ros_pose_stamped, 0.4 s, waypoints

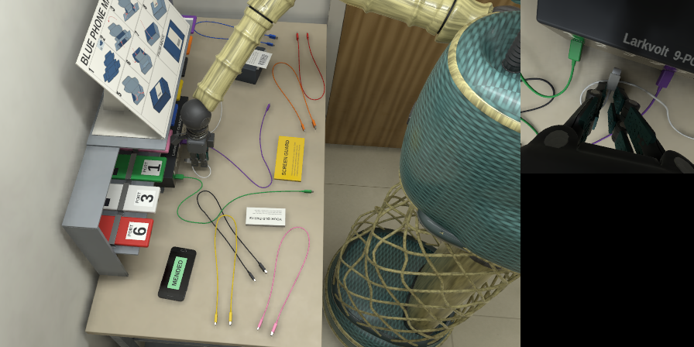R 756 175 39, 5 3 -100, 38 -93 -1, 15. Base. Camera 181 882 1396, 24 -47 -85, -89 -45 0
pose: {position: {x: 0.7564, y: 0.1745, z: 0.0388}, orientation: {x: -0.981, y: -0.193, z: -0.025, w: 0.008}}
gripper: {position: 0.0148}
base: {forward: 0.0000, left: 0.0000, turn_left: 0.000}

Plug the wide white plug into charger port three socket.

pose: {position: {x: 0.7561, y: 0.1742, z: 0.0390}, orientation: {x: -0.981, y: -0.193, z: -0.025, w: 0.008}}
gripper: {position: 0.0080}
base: {forward: 0.0002, left: 0.0000, turn_left: 0.000}
